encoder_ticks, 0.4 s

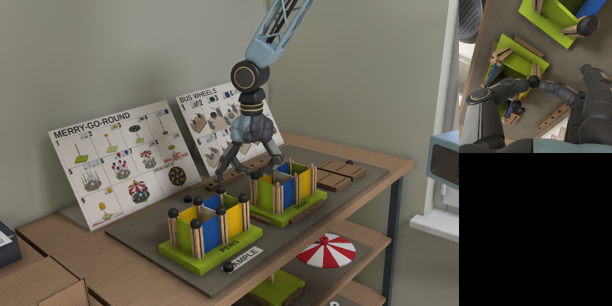R joints -25 47 9 100 -13 33 -10, 641 357 129, 1 0 -100, 61 79 0, 16, tips 0 -23 159, 30 94 176, 0 16 160, -30 102 174. Torso joints 619. Camera -377 849 627, 86 -36 -36, -40 -91 -5
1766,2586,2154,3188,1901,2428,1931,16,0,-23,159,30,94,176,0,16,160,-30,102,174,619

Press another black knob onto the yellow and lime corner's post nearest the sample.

1764,2600,2151,3184,1899,2419,1932,1,0,0,144,30,95,176,0,-17,136,-30,108,170,618
